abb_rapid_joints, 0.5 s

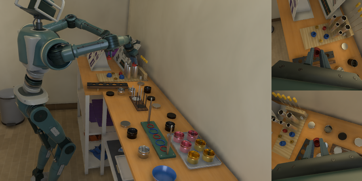R joints 108 25 -115 70 -87 55 -144, 672 -156 248, 50 8 -86, 18 -98 1, 20. L joints 109 4 -112 73 85 -86 107, 576 47 251, 38 34 -86, 64 -77 -2, 20. Torso joints 437. Base. Camera -483 -1533 830, 60 69 -41, 78 -62 9
T_ROB_R: MoveAbsJ [108.0,25.1,-115.1,69.8,-86.5,54.9,-144.0], vmax, fine, tool0;
T_ROB_R: g_MoveTo 19.5;
T_ROB_L: MoveAbsJ [109.3,4.1,-111.6,73.4,85.0,-86.1,106.7], vmax, fine, tool0;
T_ROB_L: g_MoveTo 19.7;
Set_torso [437.0];
Set_base [0.0,0.0,0.0];

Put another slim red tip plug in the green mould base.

T_ROB_R: MoveAbsJ [108.0,25.3,-115.1,70.0,-86.5,54.8,-144.0], vmax, fine, tool0;
T_ROB_R: g_MoveTo 0.5;
T_ROB_L: MoveAbsJ [109.3,3.8,-111.6,73.2,85.0,-86.2,106.8], vmax, fine, tool0;
T_ROB_L: g_MoveTo 0.0;
Set_base [2.9,-26.6,-5.2];
